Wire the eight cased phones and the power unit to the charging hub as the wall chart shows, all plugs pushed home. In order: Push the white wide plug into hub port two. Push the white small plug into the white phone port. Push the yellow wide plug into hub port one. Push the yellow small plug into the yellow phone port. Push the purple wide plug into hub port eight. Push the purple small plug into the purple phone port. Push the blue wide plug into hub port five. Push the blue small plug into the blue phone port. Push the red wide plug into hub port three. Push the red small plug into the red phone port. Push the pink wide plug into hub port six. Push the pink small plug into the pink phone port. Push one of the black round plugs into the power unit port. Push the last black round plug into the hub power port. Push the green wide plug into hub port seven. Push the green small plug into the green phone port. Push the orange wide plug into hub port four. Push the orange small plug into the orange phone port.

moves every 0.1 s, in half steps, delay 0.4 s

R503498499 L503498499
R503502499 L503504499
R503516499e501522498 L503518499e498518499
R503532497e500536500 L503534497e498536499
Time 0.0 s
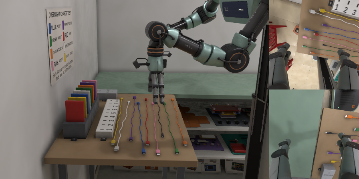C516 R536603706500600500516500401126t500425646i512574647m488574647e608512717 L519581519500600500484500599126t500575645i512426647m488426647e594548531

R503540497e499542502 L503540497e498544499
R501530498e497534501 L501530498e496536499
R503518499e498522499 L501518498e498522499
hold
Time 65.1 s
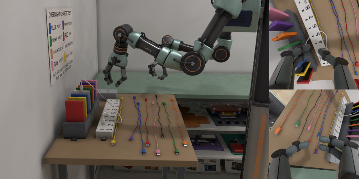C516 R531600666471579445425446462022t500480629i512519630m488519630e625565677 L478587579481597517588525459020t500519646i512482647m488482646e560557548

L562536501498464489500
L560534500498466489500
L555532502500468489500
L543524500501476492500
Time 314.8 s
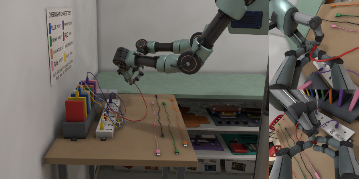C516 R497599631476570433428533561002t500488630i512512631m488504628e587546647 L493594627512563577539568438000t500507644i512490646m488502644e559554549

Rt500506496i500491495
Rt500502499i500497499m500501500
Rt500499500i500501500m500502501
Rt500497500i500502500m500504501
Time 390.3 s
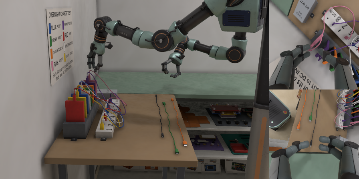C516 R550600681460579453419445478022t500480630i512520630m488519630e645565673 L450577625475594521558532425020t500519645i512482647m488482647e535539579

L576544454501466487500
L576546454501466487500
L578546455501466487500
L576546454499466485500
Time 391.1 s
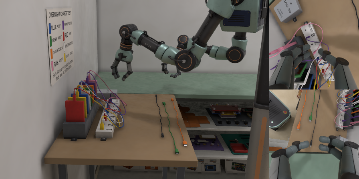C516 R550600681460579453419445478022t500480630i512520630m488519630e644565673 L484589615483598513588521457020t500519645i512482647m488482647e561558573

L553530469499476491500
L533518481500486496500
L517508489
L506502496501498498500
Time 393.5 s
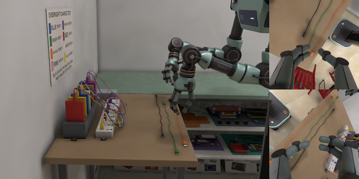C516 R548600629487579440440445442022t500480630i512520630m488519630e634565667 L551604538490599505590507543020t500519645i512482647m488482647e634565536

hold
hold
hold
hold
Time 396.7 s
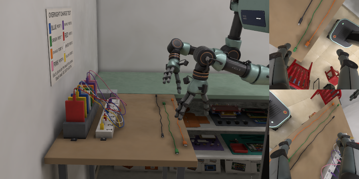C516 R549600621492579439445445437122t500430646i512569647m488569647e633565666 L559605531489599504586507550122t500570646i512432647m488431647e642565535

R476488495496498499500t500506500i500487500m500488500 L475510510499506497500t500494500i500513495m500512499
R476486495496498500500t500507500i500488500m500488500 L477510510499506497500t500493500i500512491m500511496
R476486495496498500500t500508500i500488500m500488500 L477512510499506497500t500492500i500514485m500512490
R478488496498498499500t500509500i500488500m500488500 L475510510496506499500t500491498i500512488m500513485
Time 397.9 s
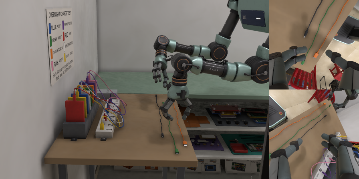C516 R533594618497574433446442439049t500460646i512526647m488526647e614561664 L542613536497600501592503538045t500537637i512478631m488474631e624561542

R476488495496498499500t500505498i500494498m500494498 L485516505t500492500i500501500
R476488495496498499500t500502500i500499500m500499500 L487518506498502499500
R476488495496498499500t500507499i500497499m500497499 L487518506498502499500t500494500
R476488495498498499500t500510497i500494498m500494498 L489516506t500499500i500501500m500501500
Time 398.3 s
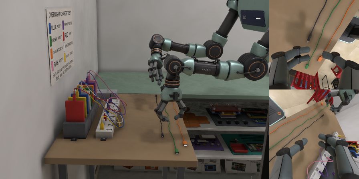C516 R527592617499572431447441439027t500475646i512519647m488519647e607559663 L537616538499600501594501535027t500527629i512483631m488483630e618558543

R480490496498498499500t500500501i500502501m500502501 L490512505500502500500t500497498i500504499m500504499
R488492498t500498502 L493510502t500500499i500501500m500501500
R494494498 Lt500498500i500499500m500499500
Lt500499501m500498501
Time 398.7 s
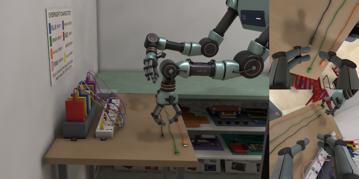C516 R522589616501570429447440440019t500479645i512516646m488516646e601555663 L534620540500600500595500533019t500520630i512484631m488484630e614556544

hold
Rm500501500
hold
hold
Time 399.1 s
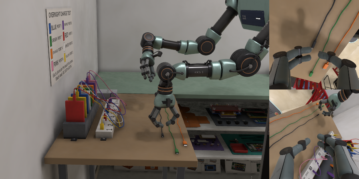C516 R518588615502570428447440440019t500481645i512517647m488517647e597553662 L532623540500600500595500532016t500518629i512485630m488485630e611554544

hold
L503510499500502500500
L501524496
L501534496
L502540494500502500500
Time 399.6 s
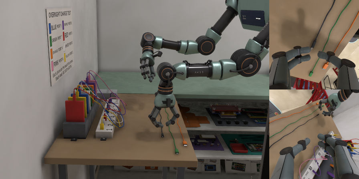C516 R518588615502570428447440440020t500481646i512517647m488518647e597553662 L532623540500600500595500532016t500517629i512484630m488484631e611555544

L501536496
L501526498
L503516499
L503510499
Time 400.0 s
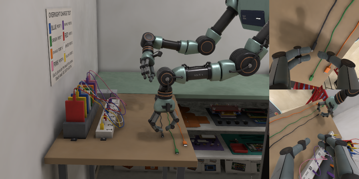C516 R518588615502570428447440440020t500481646i512517647m488518647e597553662 L532629540500600500595500531016t500517629i512484630m488484631e610554543

hold
hold
hold
R502498501 L503500499
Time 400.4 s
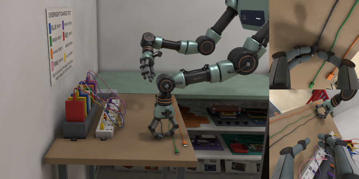C516 R518588615502570428447440440020t500481646i512517647m488518647e597553662 L531635539500600500595500530016t500517629i512484630m488484631e608553542

hold
L504500500
hold
Lt500495500i500505500m500505500
L502502501
Lt500495500m500505500
L504500501t500497500i500504500m500505500
Lt500502500i500504500m500500501
Lt500501500i500501500m500501500
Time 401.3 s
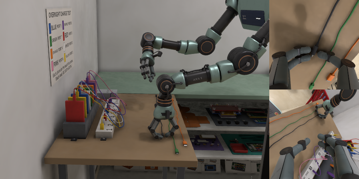C516 R518588615502570428447440440020t500481646i512517647m488518647e597553662 L531635539500600500595500530014t500516629i512485630m488485630e608552542

Lt500497497i500502498m500503498
Lt500492495i500504497m500505497
Lt500492495i500505497m500506497
Lt500492496i500506498
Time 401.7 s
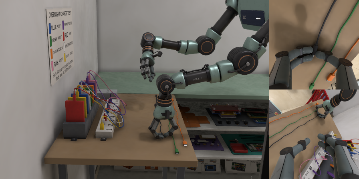C516 R518588615502570428447440440020t500481646i512517647m488518647e597553662 L531635539500600500595500530006t500512629i512490630m488489631e607552542

hold
hold
R500500496 L503494499i500507497
R495500490 L502488501
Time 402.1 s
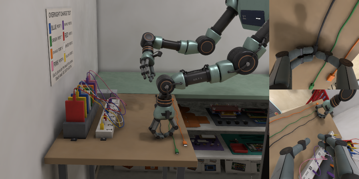C516 R518588615502570428447440440020t500481646i512517647m488518647e597553662 L531635539500600500595500530004t500512628i512490629m488491629e607552542

R494500483 L500478504
R491498479 L500466511
R489500479 L496450522
R491500479 L493438536502500501500
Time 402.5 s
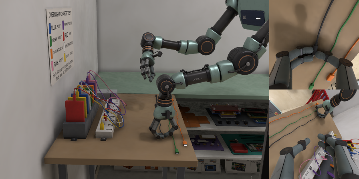C516 R518588615502570428447440440020t500481646i512517647m488518647e597553662 L532635539500600500595500530004t500511629i512490630m488491629e608552542

R489500479 L488438547511498500500
R489500479 L486448553518494498500
R489500479 L485458554527492498500
R490500477 L485464556533492498500
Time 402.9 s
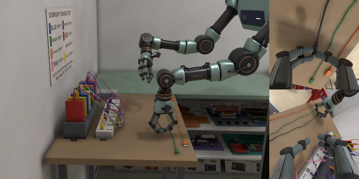C516 R515589611502570428447440440020t500481646i512517647m488518647e594551659 L531628542500600500595500530004t500511629i512490630m488491629e609553544

R490500477 L485466556535490499500
R489500479 L485468556535490499500
R489500479 L484466558536490497500
R491500479 L486466559536490497500
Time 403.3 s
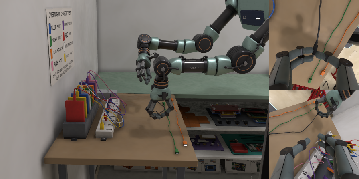C516 R512589606502570428447440440020t500481646i512517647m488518647e591549655 L528617553501599512594495533004t500511629i512490630m488491629e607552547

R491500479 L486468557535492499500
R489500479 L486468557535492499500
R490500477 L486466559537490499500
R491500479 L486468557535490499500t500492496i500508496m500505499
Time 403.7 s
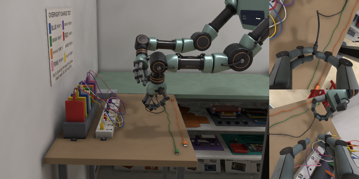C516 R509590601502570428447440440020t500481646i512517647m488518647e588546652 L524610566501593537591484537004t500511629i512490630m488491629e603549546

R493500484 L490474548528492500500
R496498488 L493480534520494499500
L498488516
L500494504504500501500
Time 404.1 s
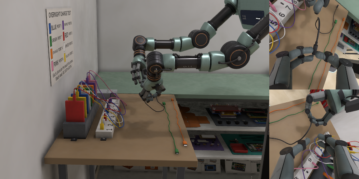C516 R507591597502570428447440440020t500481646i512517647m488518647e585542649 L520603580499580560588473538004t500511629i512490630m488491629e601547546

hold
hold
hold
hold
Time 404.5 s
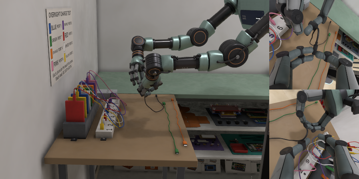C516 R505591594502570428447440440020t500481646i512517647m488518647e583540648 L518599588497570571586466537004t500511629i512490630m488491630e599545546

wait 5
R511498498501498498500
R518498498500498496500
R527500498501498492500
R533502498502498490500
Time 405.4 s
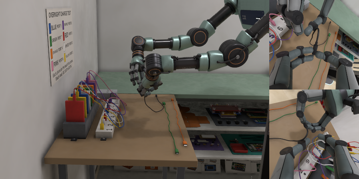C516 R505591594502570428447440440020t500481646i512517647m488518647e583540648 L518599588497570572587466537004t500511629i512490630m488491630e599546546

R534502496502498490500
R529502496504498491500
R520502497502498494500
R514502497t500505500i500496500m500495500
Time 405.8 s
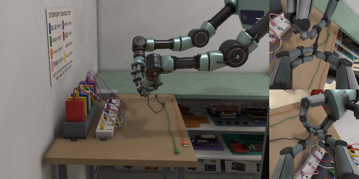C516 R509591594506570429446442439020t500481646i512517647m488518647e584541647 L518599588497570572587466537004t500511629i512490630m488491630e599546546

R508504497501500498500t500506500i500495500m500494500
R506504496i500495500
R506502496t500506500i500495500m500494500
Rt500505500i500495500m500494500
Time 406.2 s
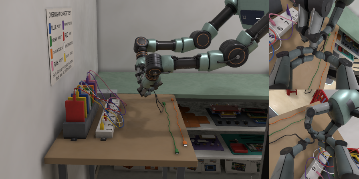C516 R514592593511570430443446437020t500481646i512517647m488518647e586543646 L518599588497570572587466537004t500511629i512490630m488491630e599546546

R505500498t500505500i500495500m500494500
Rt500501500i500499500m500494500
Rm500494499
R503500499m500494499
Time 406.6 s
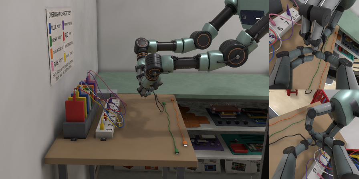C516 R515593592511571430443447437006t500488646i512512647m488511647e587544646 L518599588497570572587466537004t500511629i512490630m488491631e599546546

Rt500508497i500493498m500496498
Rt500519490i500484493m500488493
R505498498t500529482i500476487m500481488
Rt500530480i500473486m500480488
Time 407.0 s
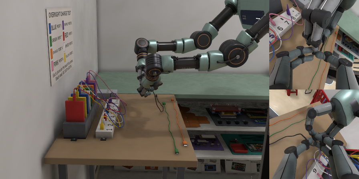C516 R515594592511571430443447437001t500489646i512511647m488504647e587544646 L518599588497570572587466537004t500511629i512490630m488491631e599546546

R504500500
Rm500484490
R503500499t500527482
R503500497
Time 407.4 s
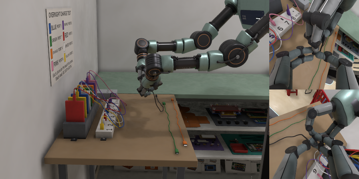C516 R515594592511571430443447437000t500494644i512510647m488498643e587544646 L518599588497570572587466537004t500511629i512490630m488491631e599545546

hold
R505500498
hold
hold
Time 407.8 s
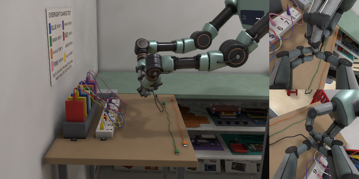C516 R515594591511571430443447437000t500494644i512510647m488497643e587544645 L518599588497570572587466537004t500511629i512490630m488491631e599546546

hold
Lt500496498i500504498m500503498
Lt500500501i500501500m500501500
Lt500502500i500499500m500498500
Lt500503500i500497500m500497500
Lt500504499i500496500m500496500
Lt500507500i500492500m500490500
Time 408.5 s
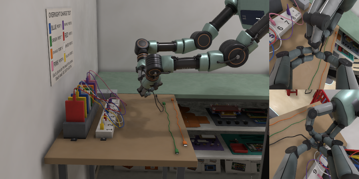C516 R515594591511571430443447437000t500494644i512510647m488497643e587544645 L518599587497570572587466537004t500511629i512490630m488491631e599546546

Lt500506500i500494500m500492500
hold
hold
Lm500500499
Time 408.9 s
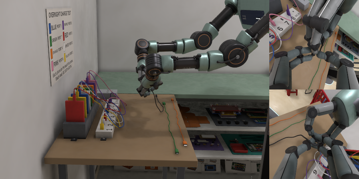C516 R515595591511571430443447437000t500495644i512510647m488497643e587544645 L518599588497569572587466537011t500515629i512486631m488488631e599545546

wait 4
L506500496
L509502488
L511504478
L514506469
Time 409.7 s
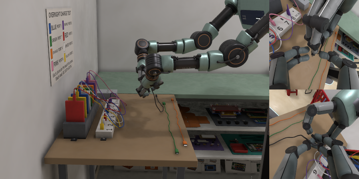C516 R515595591511571430443447437000t500495644i512510647m488497643e587544645 L518599588497570572587466537022t500520630i512481631m488481630e599546546

L517508468
L515508473
L508502486
hold
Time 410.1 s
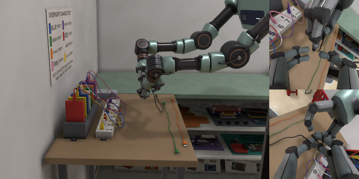C516 R515595591511571430443447437000t500495644i512510647m488497643e587544645 L519600584497570572587466537022t500520630i512481631m488481630e600547545

hold
hold
hold
L504498500
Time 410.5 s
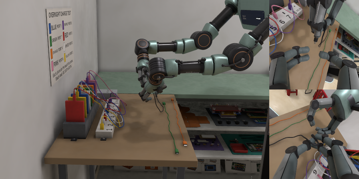C516 R515595591511571430443447437000t500495644i512510647m488497643e587544645 L521602579497569572587466537022t500520630i512481631m488481630e602548541

hold
hold
hold
B503499500
B512497500
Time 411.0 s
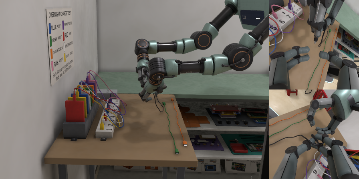C516 R515595591511571430443447437000t500495644i512510647m488497643e587544645 L521602580497570572587466537022t500520630i512481631m488481630e602548541

B525494499
B537491499
B545488499
B547488499
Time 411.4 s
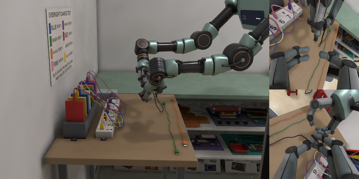C516 R515594591511571430443447437000t500495644i512510647m488497643e587544645 L521602580497570572587466537022t500520630i512481631m488481630e602548541

B545488498
B539490499
B528493499
B516496499
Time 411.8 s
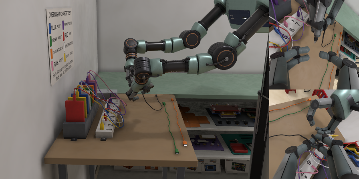C516 R497595594511571430443447437000t500495644i512510647m488497643e572543648 L503602582497570572587466536022t500520630i512481631m488481630e586548544

hold
hold
hold
hold
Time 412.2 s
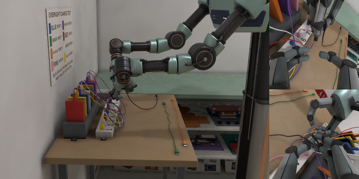C516 R481595598511571430442447438000t500495644i512510647m488497643e556545651 L487602586498570572587466536022t500520630i512481631m488481630e570549547

hold
hold
hold
hold
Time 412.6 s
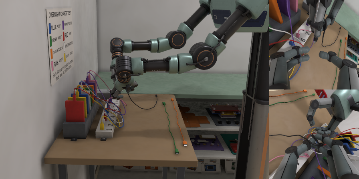C516 R483594597510571430443447438000t500495644i512510647m488497643e555544651 L488601586497570572587467536022t500520630i512481631m488481630e569549547

hold
R502496518503502503500 L508498495500504506500
R497498540507502505500 L513502488497510514500
R492500564510504506500 L520504482496516522500
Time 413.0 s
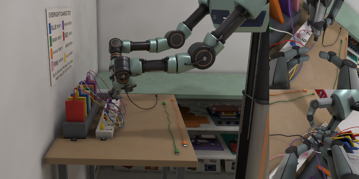C516 R481595598511571430442447438000t500495644i512510647m488497643e554544651 L487602586497570572587466536022t500520630i512481631m488481630e568548547

R490502580512504509500 L523506479494518526500
R491502589513504510500 L529506475494520528500
R492500591513506510500 L529504475495522530500
R492500587513506510500 L528504477493522529500
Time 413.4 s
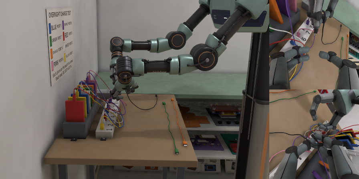C516 R481595603508573432443448437000t500495644i512510647m488497643e555545653 L489602584496570571591473532022t500520630i512481631m488481630e570550547

R489502588513506510500 L533504476493524529500
R490502586513506510500 L532502478492524527500
R490502586513504511500 L532500478492522527500
R490500586513504511500 L533498481492522527500
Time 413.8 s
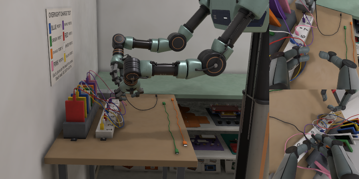C516 R478596623500580440444450434000t500495644i512510647m488497643e558549662 L494604578491572569598495518022t500520630i512481631m488481630e578555545

R492502587513506510500 L535498481492524525500
R492502587515506510500 L537496482492524525500
R489502588515506510500 L537494482490524526500
R490500586515506510500 L538494485490524526500
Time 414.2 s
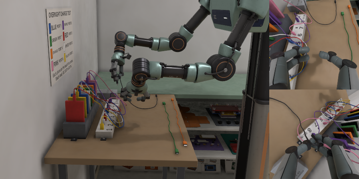C516 R475597642492585448445453431000t500495644i512510647m488497643e560550672 L501605573488574566599516500022t500520630i512481631m488481630e587559542

R491502583513506510500 L537492487491524524500
R487512572512504509500 L539490487491526524500
R481524555509502505500 L539490489491526524500
R476536529505502504500 L539490489491526522500
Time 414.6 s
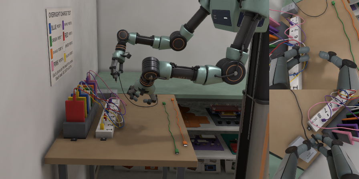C516 R473597661483589458445456429000t500495644i512510647m488497643e562550682 L508604570485576563592535481022t500520630i512481631m488481630e596563540

R477546508 L539490489489524522500
R486538499 L531490491491520518500
R494522498502500501500 L524492494495514513500
R503510499 L514494497498508506500
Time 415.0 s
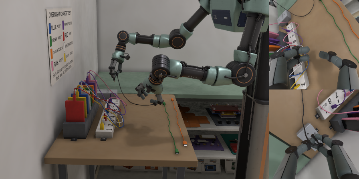C516 R469602676478591465446459427000t500495644i512510647m488497643e562547688 L516602567482577561579548461022t500520630i512481631m488481630e605565538

hold
hold
hold
hold
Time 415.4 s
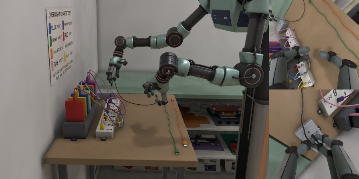C516 R466609676477591466445459427000t500495644i512510647m488497643e558545686 L522601565481578559566555449022t500520630i512481631m488481630e612565537

hold
R503496499
hold
hold
